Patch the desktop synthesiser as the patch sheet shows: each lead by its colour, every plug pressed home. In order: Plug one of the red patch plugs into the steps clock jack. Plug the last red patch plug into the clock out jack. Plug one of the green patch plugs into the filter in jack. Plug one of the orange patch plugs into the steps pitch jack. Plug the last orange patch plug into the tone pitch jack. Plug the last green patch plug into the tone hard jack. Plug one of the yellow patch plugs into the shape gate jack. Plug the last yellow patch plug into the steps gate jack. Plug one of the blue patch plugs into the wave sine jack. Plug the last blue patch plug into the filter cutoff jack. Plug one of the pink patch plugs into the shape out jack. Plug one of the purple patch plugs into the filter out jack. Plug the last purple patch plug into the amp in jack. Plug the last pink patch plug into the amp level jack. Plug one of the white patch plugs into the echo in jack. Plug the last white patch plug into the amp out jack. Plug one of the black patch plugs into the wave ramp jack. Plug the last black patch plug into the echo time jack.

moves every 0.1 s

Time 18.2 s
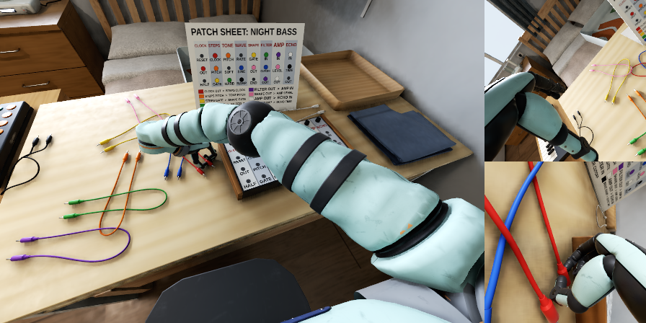C555 R480627333539587469562500578002t515528590i515548590m506537560e509554303 L398515290500600500526500403081t513510603i518411604m503410605e398493197 E486546

R502499499m500500497
Rt503518490i504483490m500500497e502505501
Rt502518490
Rt502516491i503485491m500500497
Rt502518489i504483489
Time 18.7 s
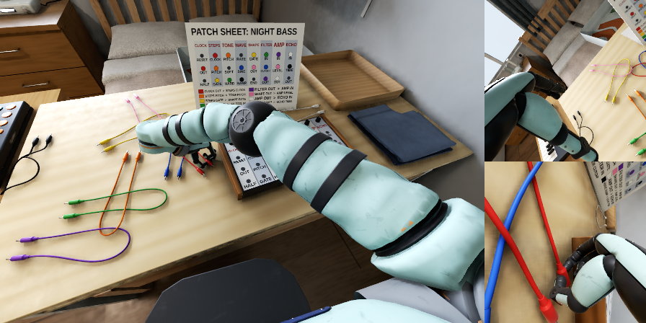C555 R480627333539587469562500578001t515528590i516548591m506537556e510554303 L398515290500600500526500403081t513510603i518411604m503410605e398493197 E486546

Rm500500498
Rm500500498
hold
hold
R502495499i504483488m500501499
R503489499501500501500
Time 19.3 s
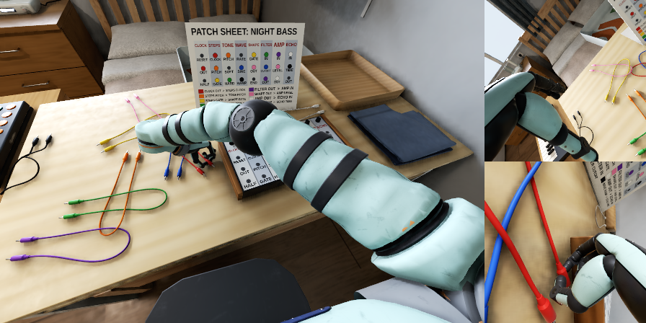C555 R480626333539587469562500578002t515528590i515548592m506537553e510553303 L398515290500600500526500403081t513510603i518411604m503410605e398493197 E486546

R505483499503497504500t501515492i503487491m500501499
R505478498505493507500t501511494i502490494
R506476498508488512500t501513493i502488492
R507476498510485516500t502515492i503486491
R507476497509484518500t502516491i503485489
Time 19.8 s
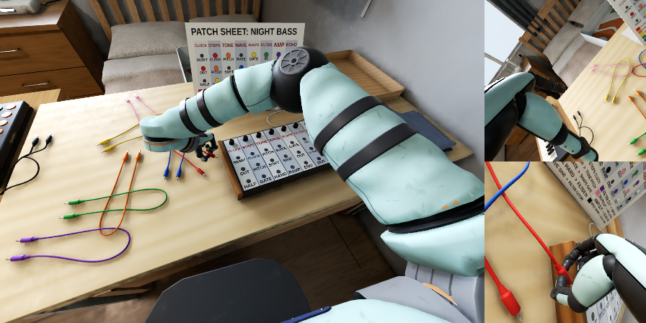C555 R482615333523597489545500589001t514529590i517548592m506538553e525538313 L398515290500600500526500403081t513510603i518411604m503410605e398493197 E486546

R507476497508483518500t503517490i503483488
R508477498507483519500i503483488
R509478499505484519500e553495511
R511479499504484520500i504484488e557501508
R514481500503483520500
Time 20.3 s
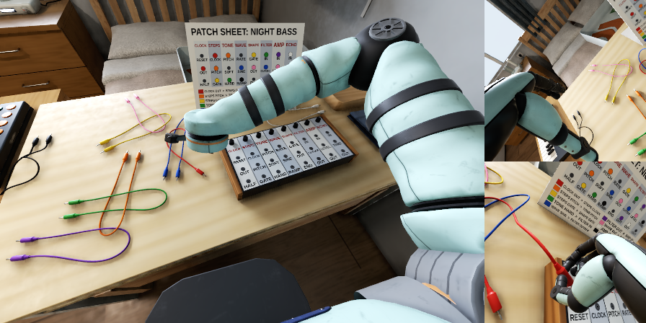C555 R485603333486599502513500599001t515529590i516547591m506538553e553531320 L398515290500600500526500403081t513510603i518411604m503410605e398493197 E486546

R518485501502483520500
R521488501500483521500
R524493502499483521500
R525499503498483521500
R525503503496483520500
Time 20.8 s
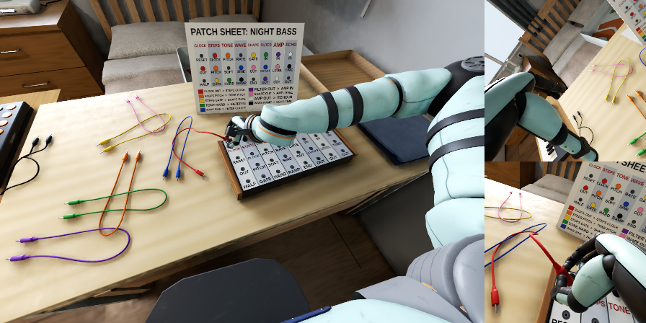C555 R495599334450586490480501598001t515529590i516547591m506538553e590539315 L398515290500600500526500403081t513510603i518411604m503410605e397493197 E486546

R525505503495483520500
R525507503493483520500
R523508503492483520500
R521509506492484521500e495476501
R521510507491485520500e483476510
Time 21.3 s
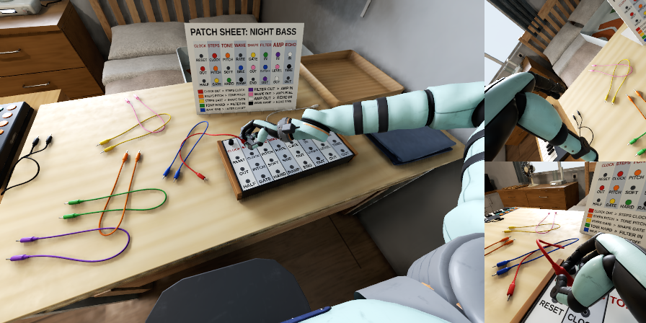C555 R506602336430559460450500587001t515529590i516547591m506538553e604538306 L398515290500600500526500403081t513510603i518411604m503410605e397493197 E486546

R519510505492487514500e482492512
R514510502493490509500
R509508501496495505500
R506505499t502515491i503486490
Rt501511494i502489493
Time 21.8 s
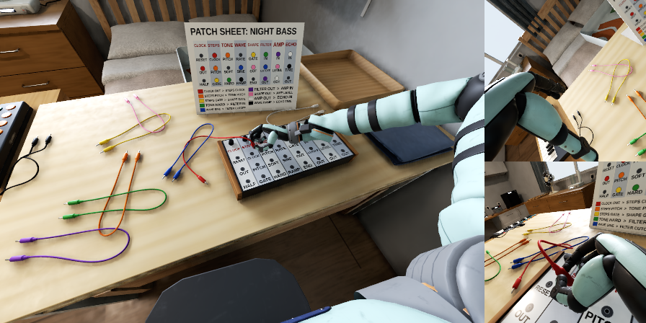C555 R513606336429546447440500580001t515529590i516547591m506538553e600538309 L398515290500600500526500403081t513510603i518411604m503410605e397493197 E486546

R501499499t501507497i501493496m500500499
hold
hold
Rm500500501
hold
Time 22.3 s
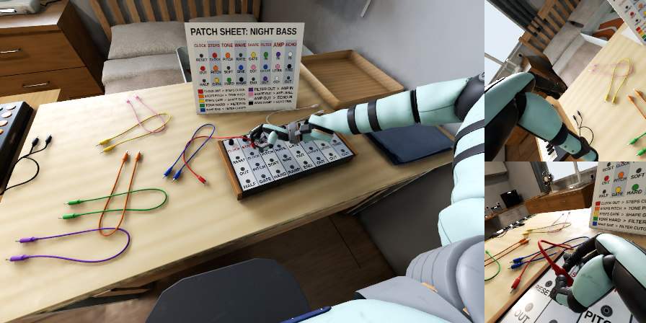C555 R513606336429546447440500580001t515528590i516547591m506538552e600538309 L398515290500600500526500403081t513510603i518411604m503410605e397493197 E486546

hold
R499498499
hold
hold
hold
R500500498500500501500
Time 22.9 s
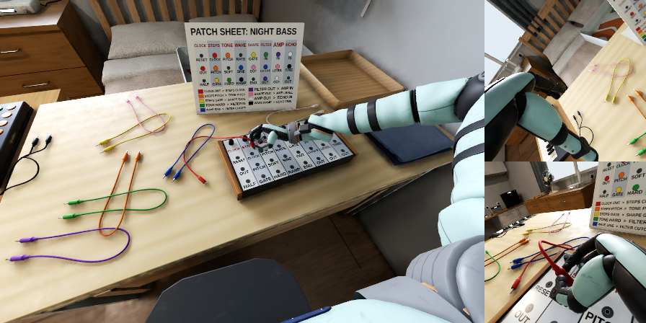C555 R512606336429546447440500580001t515528590i515547591m506538553e600538309 L398515290500600500526500403081t513510603i518411604m503410605e397493197 E486546

R499502497499500502500
R499503497498500503500
R499503497498500503500
R499502497499500502500
R499501497499500502500
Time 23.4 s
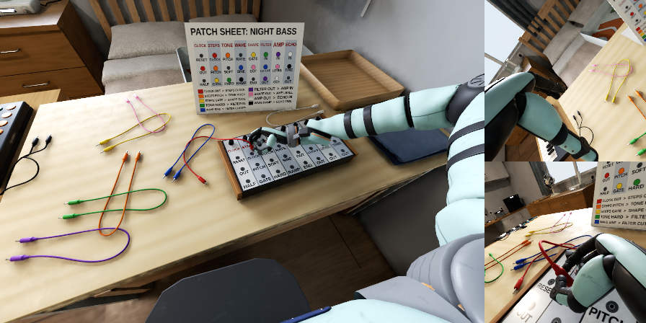C555 R512608335427542446440500580002t515528590i515547591m506538553e600541309 L398515290500600500526500403081t513510603i518411604m503410605e397493197 E486546

hold
hold
hold
R499500499
R498500499
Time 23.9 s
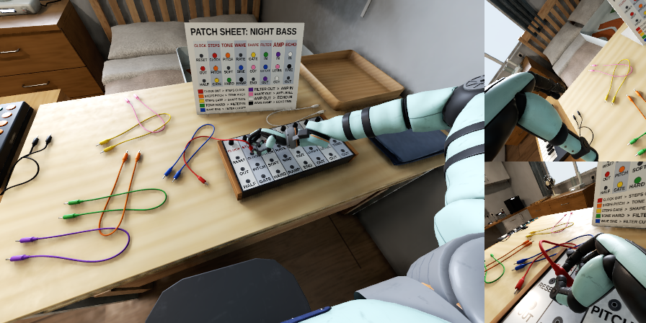C555 R511609335427541445440500580002t515528590i515547591m506538553e600542310 L398515290500600500526500403081t513510603i518411604m503410605e397493197 E486546

R498501499
R498501499
R498501499
R498501499
hold
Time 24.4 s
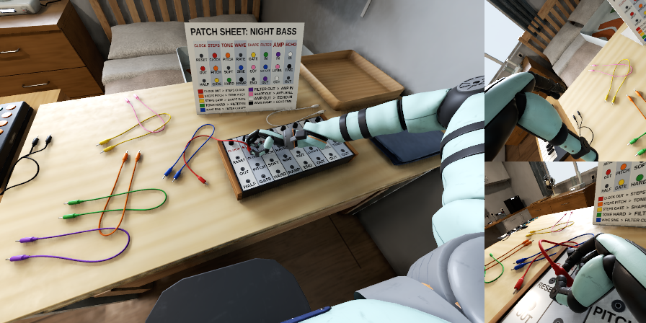C555 R510610335427541445440500580002t515528590i515547591m506538553e599543310 L398515290500600500526500403081t513510603i518411604m503410605e397493197 E486546

hold
R501499499
hold
R502499500
R503499501
R504498501
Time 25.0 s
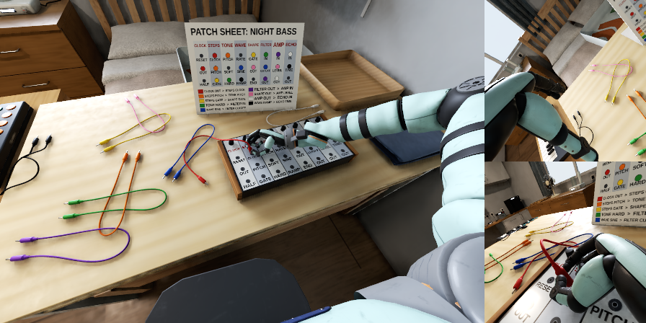C555 R511610335427541445440500580002t515528590i515548591m506538553e599543310 L398515290500600500526500403081t513510603i518411604m503410605e397493197 E486546

R504498501
R504499501
R504499501i502491494
Rt501510495i502489493
Rt501512494i503488492
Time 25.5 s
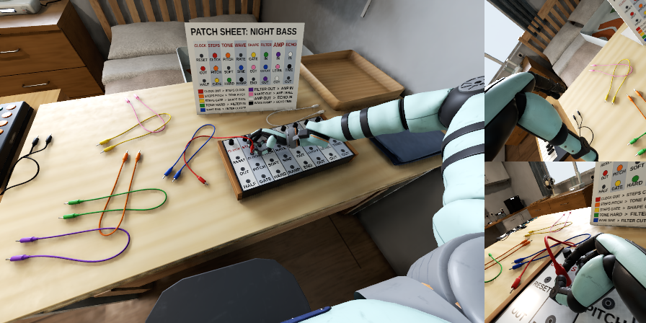C555 R512610336427541445440500580002t515528590i517547591m506538553e599543310 L398515290500600500526500403081t513510603i518411604m503410605e397493197 E486546

hold
Rt500508496i500492495m500500499
Rt501510495i502490494
Rt502513494i503488492
R502499499t502515492i503486490
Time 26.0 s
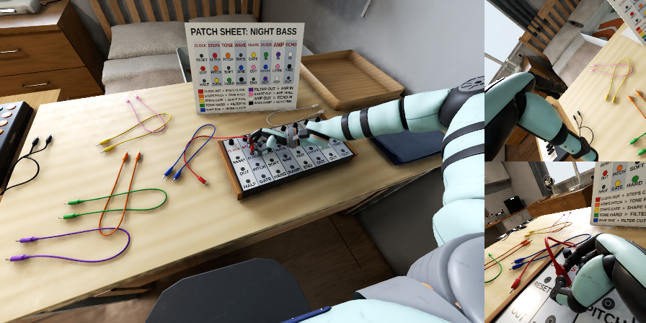C555 R512610336427541445440500580002t515528590i515548591m506538552e599543310 L398515290500600500526500403081t513510603i518411604m503410605e397493197 E486546

Rt501510495i502489493
R502501499
R502502499i501490493
R501502499t501509496i500491494
R500503499t501511495i499490493m500500501
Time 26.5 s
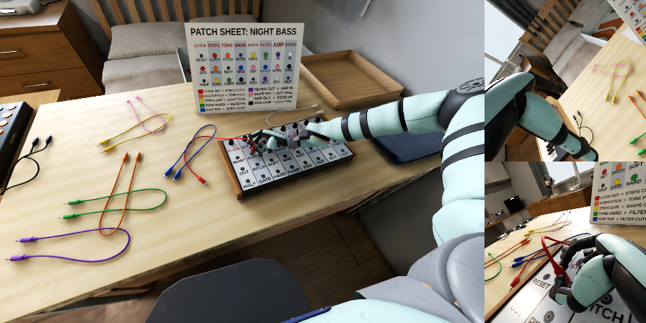C555 R512611336427541445440500580002t515528590i518547591m506538552e599544310 L398515290500600500526500403081t513510603i518411604m503410605e397493197 E486546

R500504500t501513494i498489493
R501505499t502514492i503486490
R501505498t502516491i504484489
R501505498t501517490i504483487
R502504498
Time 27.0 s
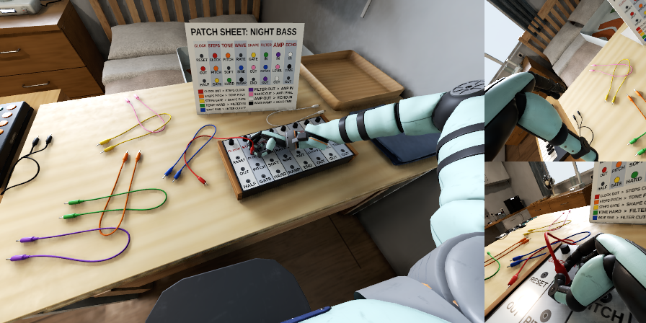C555 R512613336427541445440500580001t517529590i515548591m506538553e599545311 L398515290500600500526500403081t513510603i518411604m503410605e397493197 E486546

R502504498
Ri504482487
hold
hold
R501500498t500509496i502490494
R501498498t500499500i500499500
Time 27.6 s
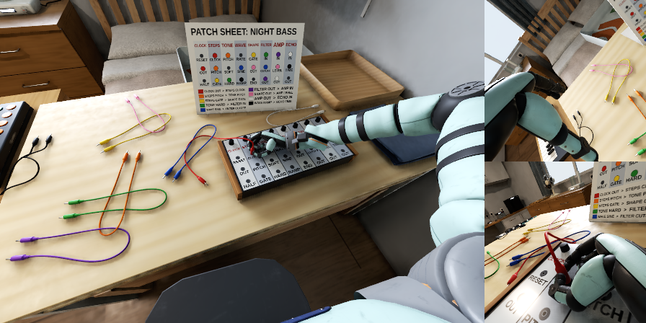C555 R512614336427541445440500580001t517529589i516548592m506538553e599546311 L398515290500600500526500403081t513510603i518411604m503410605e397493197 E486546

R501495499i500501500
R501492499t500498500i499502500
R502487499t500498500i499502500
R503483500t500497500i499502499
R505479503t499495500i499507499m500499503
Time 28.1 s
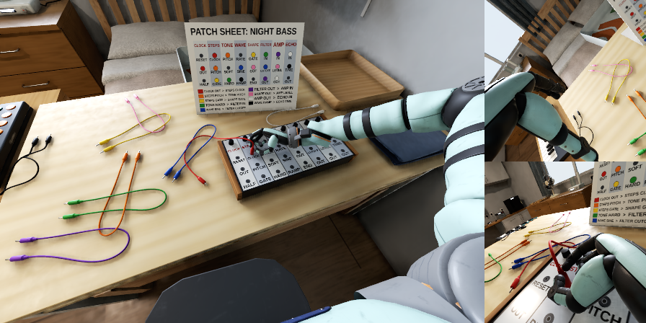C555 R513609336427541445440500580005t517526590i515551592m506538553e600542309 L398515290500600500526500403081t513510603i518411604m503410605e397493197 E486546

R508477505t498496501i499506500m500500505
R511478507m500500505
R511479507m500500505
R507482504t499499500m500500504
R501486500m499499504
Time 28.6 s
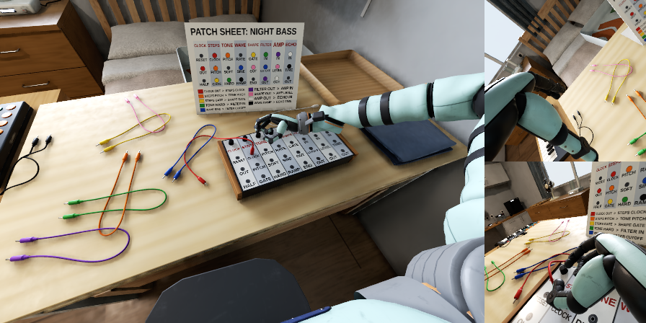C555 R518598340427541445440500580012t515523590i514557592m506537560e603534306 L398515290500600500526500403081t513510603i518411604m503410605e397493197 E486546

R497484499503502496500
R495480498506506492500
R493478496508510487500
R491478495509512483500
R487480495510513481500
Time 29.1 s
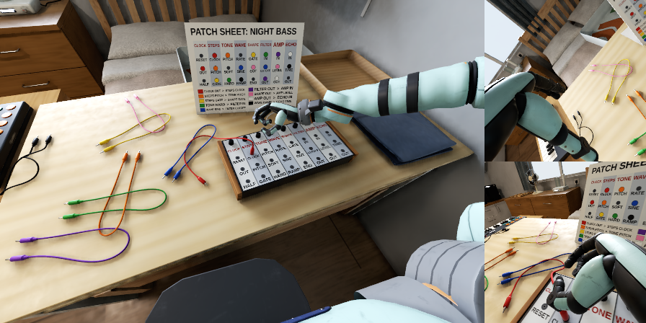C555 R515589339430560461452501588012t515522590i514557592m505536562e606522301 L398515290500600500526500403081t513510603i518411604m503410605e397493197 E486546

R483485495509514480500
R481491494508514479500e484485506
R480495494507513479500e476490513
R479499493505513479500
R478500494505514479500
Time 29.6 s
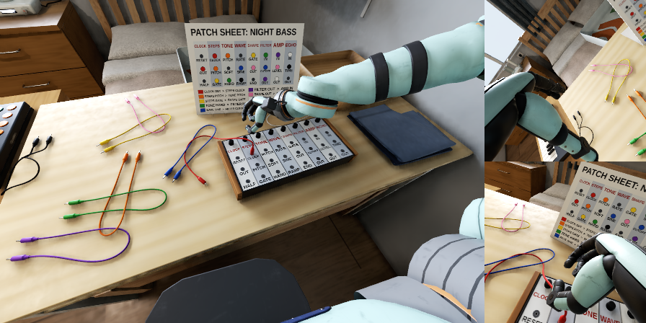C555 R505586337452587488476501597012t515522590i514557592m505536562e595512304 L397515290500600500526500403081t513510603i518411604m503410605e397493197 E486546

R477500494504514478500
R477501494502514478500
R481503495501511482500
R485503496501508488500
R490503498501505494500
